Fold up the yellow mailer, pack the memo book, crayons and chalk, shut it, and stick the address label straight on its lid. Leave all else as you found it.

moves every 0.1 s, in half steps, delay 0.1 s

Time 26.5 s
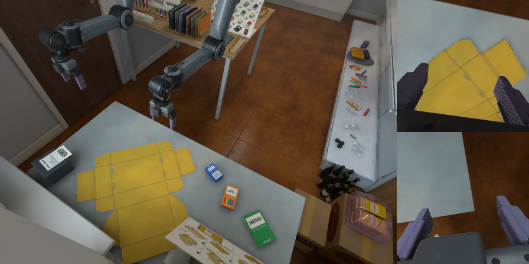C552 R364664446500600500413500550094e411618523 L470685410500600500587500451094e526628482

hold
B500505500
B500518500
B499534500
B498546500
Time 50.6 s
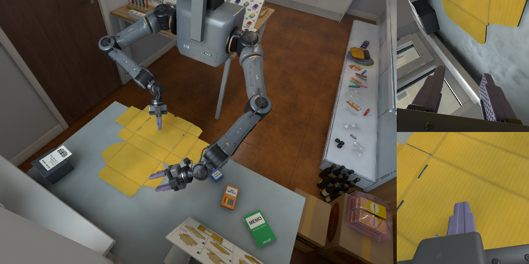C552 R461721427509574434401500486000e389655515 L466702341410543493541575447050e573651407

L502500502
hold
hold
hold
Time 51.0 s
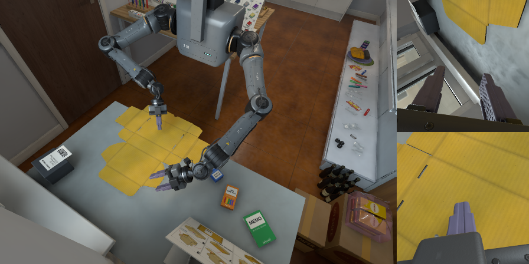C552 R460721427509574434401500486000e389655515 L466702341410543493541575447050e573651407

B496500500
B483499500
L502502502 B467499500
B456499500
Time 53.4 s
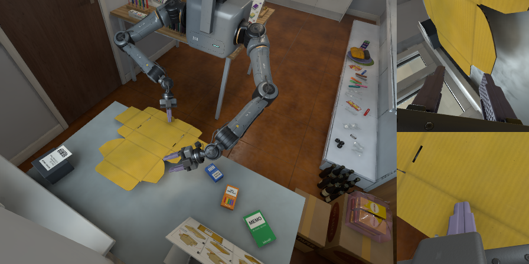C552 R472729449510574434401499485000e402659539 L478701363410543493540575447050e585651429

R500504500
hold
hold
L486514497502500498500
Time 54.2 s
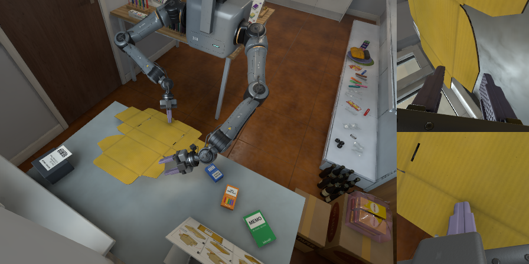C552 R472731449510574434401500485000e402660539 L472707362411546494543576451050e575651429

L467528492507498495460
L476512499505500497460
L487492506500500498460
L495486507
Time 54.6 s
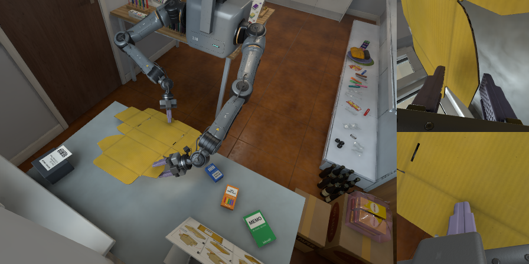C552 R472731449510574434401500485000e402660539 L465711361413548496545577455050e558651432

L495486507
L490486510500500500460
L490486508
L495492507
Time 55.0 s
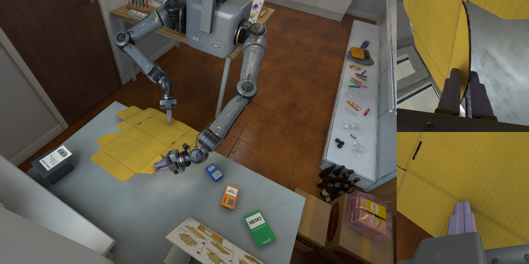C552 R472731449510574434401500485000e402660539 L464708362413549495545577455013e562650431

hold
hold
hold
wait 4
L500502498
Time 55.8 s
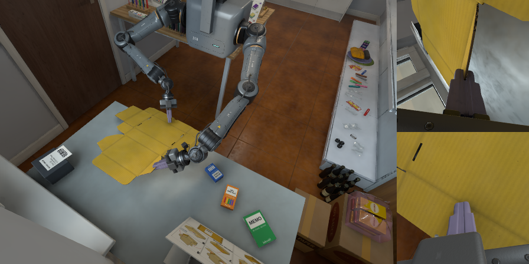C552 R472730449510574434401500485000e402660539 L463707363413548496545577455002e563650430

hold
hold
hold
R498482498498514500530
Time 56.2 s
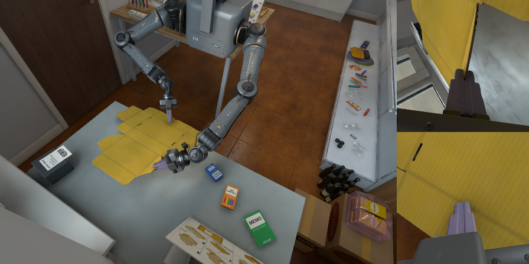C552 R472730449510574434401500485000e402660539 L463708363413548496545577455002e562650431

R496460497496528501500e509500483
R494456491494534501500e513504476
R485464481492534500500
R477474473494534501500
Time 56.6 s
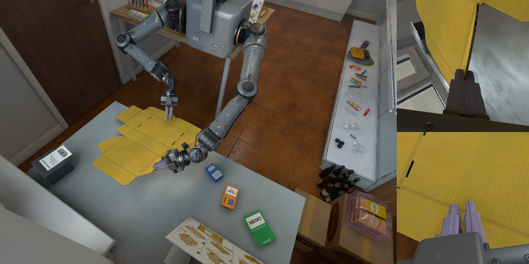C552 R470723447496572430400499505018e403660536 L463708363413549496545577455002e562650431

R470482466493534503500
R467488461493534503500
R467490461493534503500
R467492461493534503500
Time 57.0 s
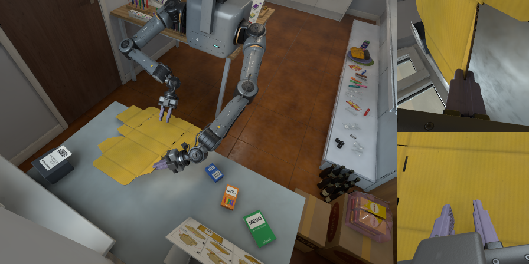C552 R464719440477568430405499530030e409666532 L463707363413549496545577455002e563650430

R470496466494532501500 L502500500498500502500
R477512473494524501500 L504494509485502503500
R483530480496516501500e508480471 L507486516473502505500
R490544488498510502500 L510482520468504506500
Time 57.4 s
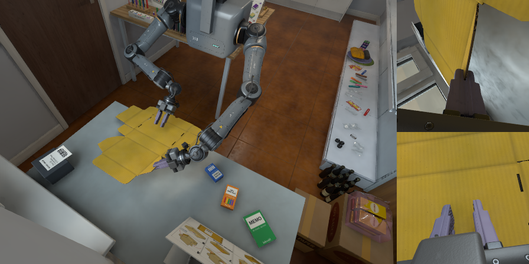C552 R458721433462565434413500550030e416672528 L464706364412547492544574449002e567651430

R499552496 L512482521466504508500
R498534502 L510482520466502510500
R499524504 L511480518470504508500
L508484512483506503500
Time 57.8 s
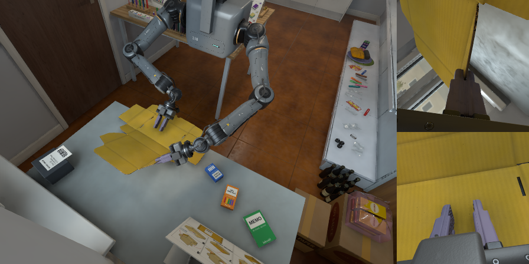C552 R457726432459563434415500553030e416667523 L466704368410539482540563434002e583657431

L506492503494506499500
hold
hold
L516484513487504495508
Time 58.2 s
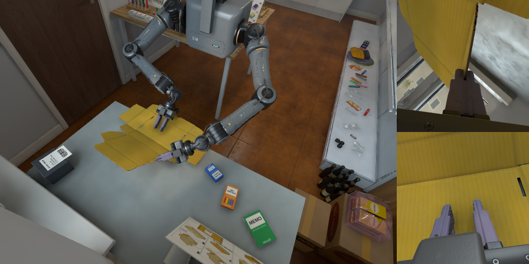C552 R456727431459563434415500553030e416667523 L466702370408535481538559429002e586658432

L528468532475506493500e555476499
L543460553465510489500
L550456569458512488508
L552462577455508489500
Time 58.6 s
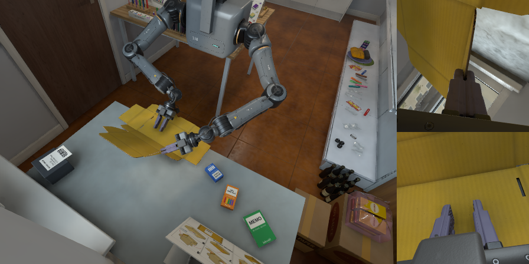C552 R457727431459563434415500553030e416667523 L472695378409535477537542417003e597654432

L551474583455504491508
L551490585454502493500e574490529
L551502585456500497500e563496531
L549518585457496502508
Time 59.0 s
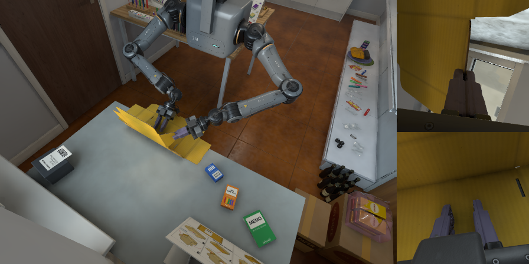C552 R457727431459563434415500553030e416667523 L482690394411532468538513408004e615651437

L547532583456494504500
L544546578456494506500
L541556571455494510500
L537566560457492514500
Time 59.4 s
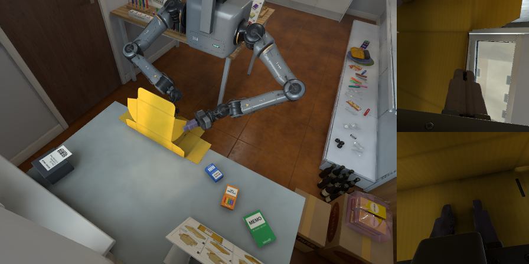C552 R457727431459563434415500553030e416667523 L494697412412513455543481412003e625657445

L531570551458492514500
L518548532474494507500
L506522511
L500506500500500500500
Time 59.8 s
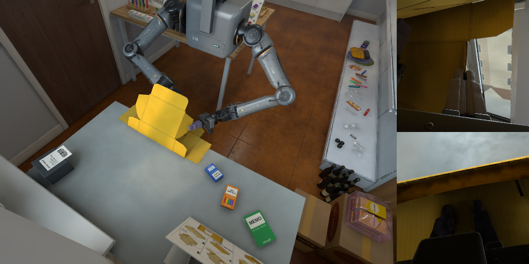C552 R457727432459563434415500553030e416667523 L500706421414495450549464420003e623670452

hold
hold
hold
hold
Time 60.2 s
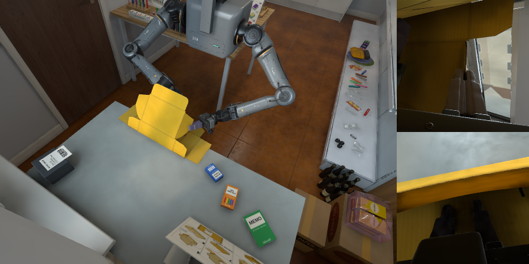C552 R457727431459563434415500553030e416667523 L500706421414494450549464421003e622671452

L496490489509510487500
L490476476517520477500e528422469
L486466465526520472500
L481466460532516470500
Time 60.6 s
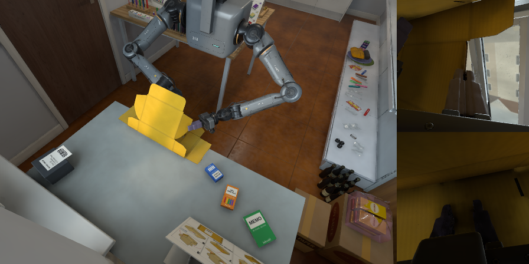C552 R457727431459563434415500553030e416667523 L498703417410508458538466414003e626663449

L477468459536514470500
L478472457538512471500
L477476453538512473500
L475480450538514473500
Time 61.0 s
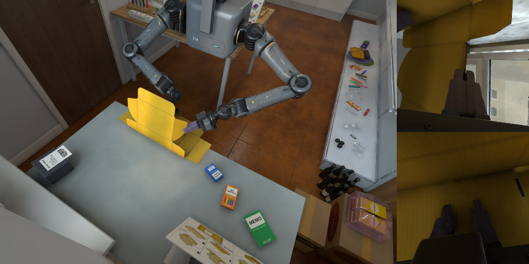C552 R457727431459563434415500553030e416667523 L493696407411538473523486404003e627648443

L475488448539514475500
L473492448539512475500
L473498448541512477500e405472455
L475502448541512477500e390468458
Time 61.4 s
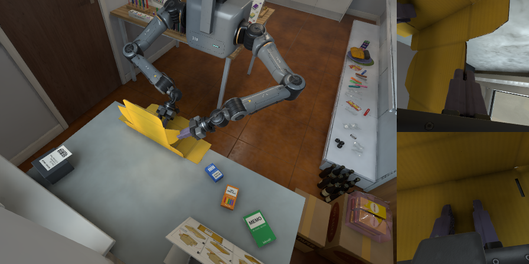C552 R457727431459563434415500553030e416667523 L487693395419559497513513402003e613641434

L477508453536510481500e383468463
L478512457536508483540e374462476
L484510468525506489540e399468486
L494504487509502496540
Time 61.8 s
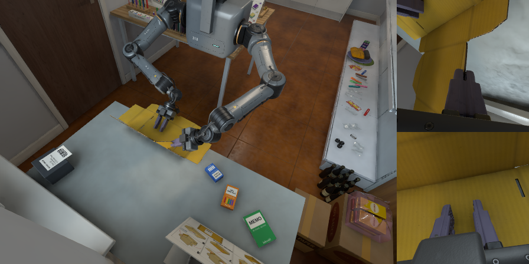C552 R457727431459563434415500553030e416666523 L482694385429567522508539408003e586634426

L502500498500500500540
L504500501498498500540
L502502498500498500528
L500502500500500500500
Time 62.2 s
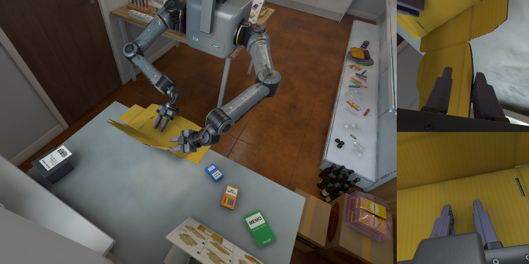C552 R457727431459563434415500553030e416667523 L482694384430568523509540409039e581632425

hold
hold
L519486498
R501514506504498499516 L547460489500500500497
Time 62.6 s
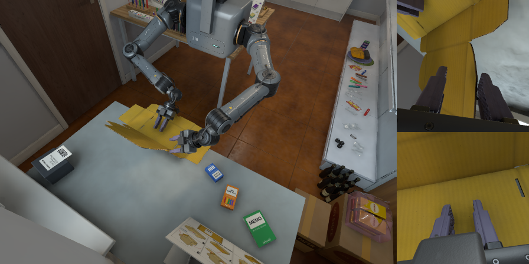C552 R457727431459563434415500553030e416667523 L482694384430568523509540409045e580632425

R504500503510484500500 L567472482494504501500
R506478499522462504500e477482512 L572516486484508499496
R500468498529448508500e472470509 L559554491478512500500
R499480496529444508500e475460503 L539572489471516501497
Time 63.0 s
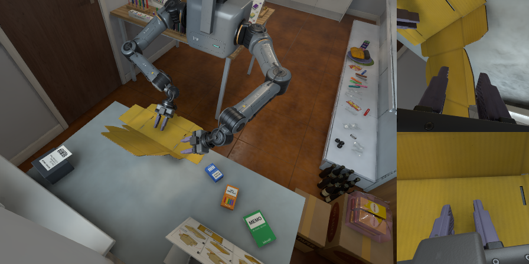C552 R458725431468568434409495540031e414665524 L494691381431569521506535406041e590629426

R501496494529444506500e480458496 L514580489469516500500
R503500494529444506500 L488584488472514499497
R503502494529444506500 L470584488474514499500
R501502494529444508500 L462584488474514499497
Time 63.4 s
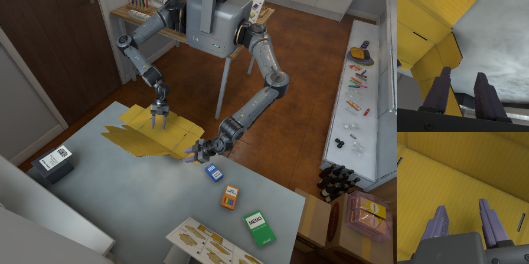C552 R458723430491581442401486496046e409656524 L498708378433573514495514401035e591634426

R502502492529444508500 L471562490480508500500
R503504493529446506500 L489526496490502500497
R508506491529446506500
R505506493529444508500 L503500496500500500497
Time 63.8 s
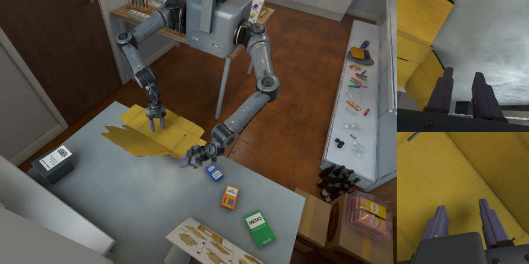C552 R458724429507592461413487452046e412649517 L492721377434574508488500401029e584640427

R503504494529444508500e555458439 L500500498
R503506494529446508500 L498500502500500500497
R503514494521460506500e566464446
R503528496510482502500e538486473 L502500500500500500497
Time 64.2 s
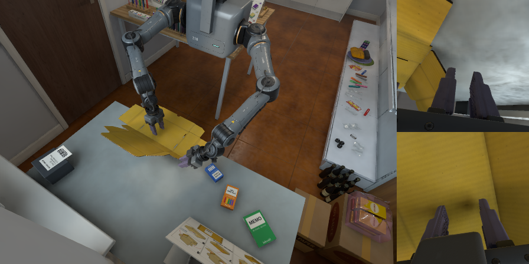C552 R459725427514598489445498417046e424641503 L492721376434574508487500401023e584640427

R498530498e516502491
R498524502e506510499 L500502502500500500497
R500514500
L500500498500500500497
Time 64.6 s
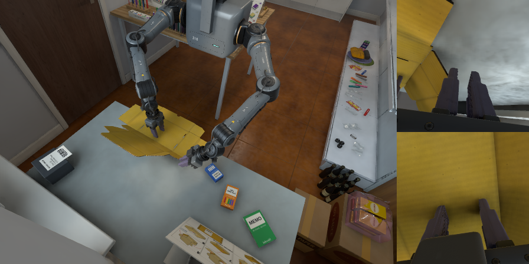C552 R459729427514599492448500414046e430639499 L492721377434574508487500401017e584640427

R500514500500500500500
L500500502500500500497
L502500500
L502500498500500500497
